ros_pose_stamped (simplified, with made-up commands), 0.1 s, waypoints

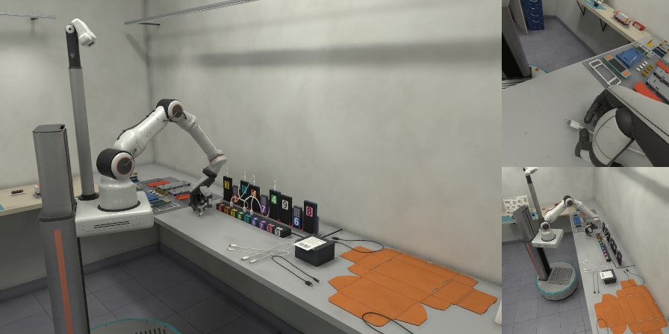R 485 308 798, 7 -32 -94, -69 67 -28, 4, tips 24 48 155, 25 85 157, 9 61 105, -14 57 94, -30 56 84. Base. Camera 19 -1691 1538, 34 91 -24, 94 -35 -1
pose: {position: {x: 0.4846, y: 0.3076, z: 0.7984}, orientation: {x: 0.374, y: -0.913, z: 0.163, w: 0.029}}
gripper: {position: 0.0037}
thumb: {thumb_x: 0.0243, thumb_y: 0.0482, thumb_z: 0.1547}
index: {index_x: 0.0254, index_y: 0.0851, index_z: 0.1566}
middle: {middle_x: 0.0087, middle_y: 0.0614, middle_z: 0.1053}
ring: {ring_x: -0.0141, ring_y: 0.0570, ring_z: 0.0939}
little: {little_x: -0.0300, little_y: 0.0557, little_z: 0.0844}
base: {forward: 0.0000, left: 0.0000, turn_left: 0.000}

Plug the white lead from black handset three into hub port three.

pose: {position: {x: 0.4844, y: 0.3068, z: 0.7872}, orientation: {x: 0.375, y: -0.912, z: 0.162, w: 0.030}}
gripper: {position: 0.0036}
thumb: {thumb_x: 0.0247, thumb_y: 0.0477, thumb_z: 0.1543}
index: {index_x: 0.0247, index_y: 0.0855, index_z: 0.1563}
middle: {middle_x: 0.0087, middle_y: 0.0621, middle_z: 0.1050}
ring: {ring_x: -0.0142, ring_y: 0.0571, ring_z: 0.0941}
little: {little_x: -0.0304, little_y: 0.0557, little_z: 0.0843}
base: {forward: -0.0004, left: -0.0002, turn_left: 0.000}
